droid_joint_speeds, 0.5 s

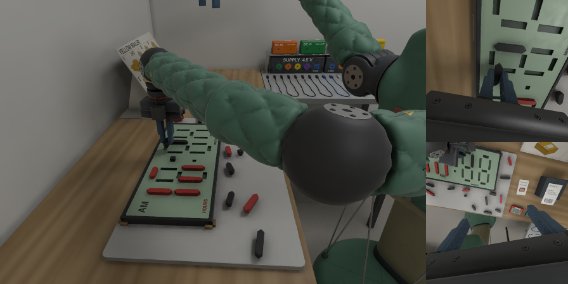R joints -4 126 31 110 -47 98 -146, 555 -420 408, 0 0 -100, 0 -100 0, 110. L joints 99 -1 -91 79 99 -91 -41, 739 -290 71, 0 1 -100, -86 51 1, 13. Torso joints 465. Camera 832 403 450, -28 -82 -50, -94 33 -3

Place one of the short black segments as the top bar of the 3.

[0.00, 0.00, 0.00, 0.00, 0.00, 0.00, 0.00, 0.00, 0.00, -0.07, -0.02, -0.09, 0.02, 0.02, 0.15, 1.00, -0.002]
